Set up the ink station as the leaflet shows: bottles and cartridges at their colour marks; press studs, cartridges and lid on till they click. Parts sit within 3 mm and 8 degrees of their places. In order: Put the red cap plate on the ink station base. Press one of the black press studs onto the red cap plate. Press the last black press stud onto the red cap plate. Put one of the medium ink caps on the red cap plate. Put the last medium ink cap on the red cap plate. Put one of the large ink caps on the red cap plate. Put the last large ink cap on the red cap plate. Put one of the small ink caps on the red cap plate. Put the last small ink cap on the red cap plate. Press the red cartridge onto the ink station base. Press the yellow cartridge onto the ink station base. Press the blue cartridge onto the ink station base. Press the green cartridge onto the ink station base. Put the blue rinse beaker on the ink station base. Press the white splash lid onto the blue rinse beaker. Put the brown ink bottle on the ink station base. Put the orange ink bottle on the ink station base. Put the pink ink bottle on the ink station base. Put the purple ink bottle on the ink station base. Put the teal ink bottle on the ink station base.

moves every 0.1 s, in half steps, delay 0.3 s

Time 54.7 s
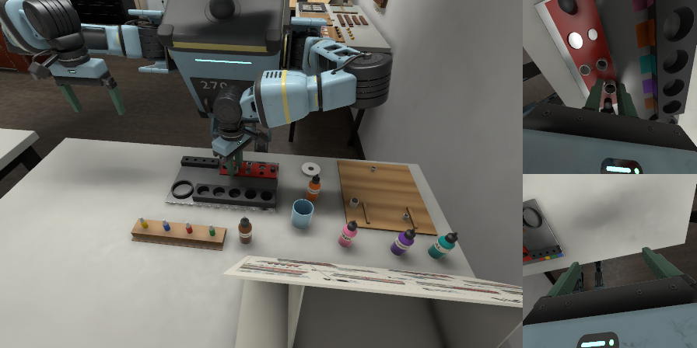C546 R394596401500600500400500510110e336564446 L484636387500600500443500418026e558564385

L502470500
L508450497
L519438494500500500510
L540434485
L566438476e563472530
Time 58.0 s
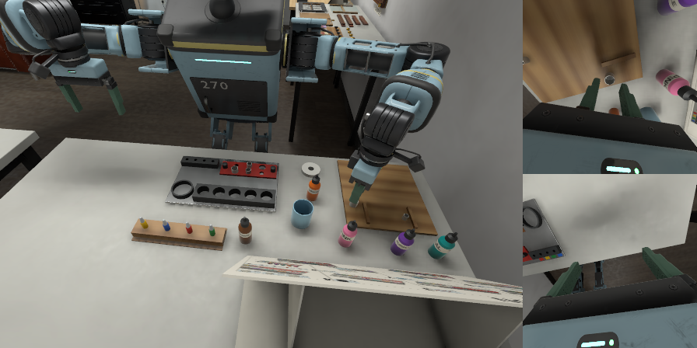C546 R394596401500600500400500510110e336564446 L566632358500600500442500419036e608570420

hold
hold
L500498500500500500464
hold
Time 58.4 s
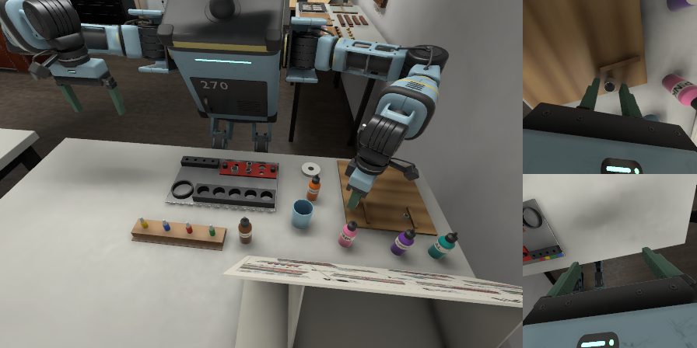C546 R394596401500600500400500510110e336564446 L566636358500600500442500419036e608572420

hold
hold
hold
hold
hold
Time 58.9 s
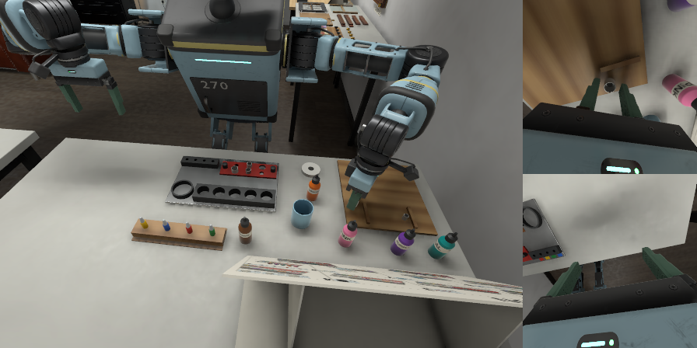C546 R394596401500600500400500510110e336564446 L566636358500600500442500419036e608571420

hold
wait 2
L497482506
L490464517
L473458541
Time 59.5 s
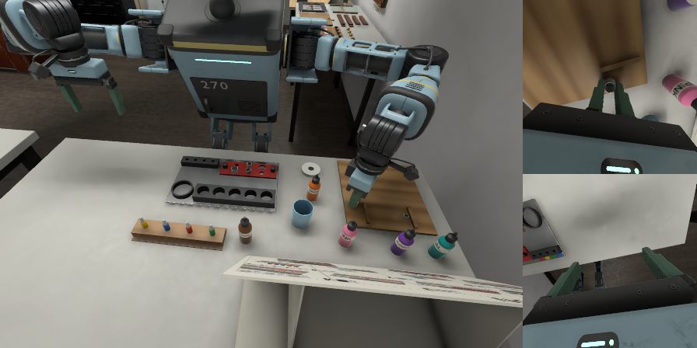C546 R394596401500600500400500510110e336564446 L566636358500600500442500419019e608571420

L453462565
L438472577500498500500
L427482577
L418490572e488486484
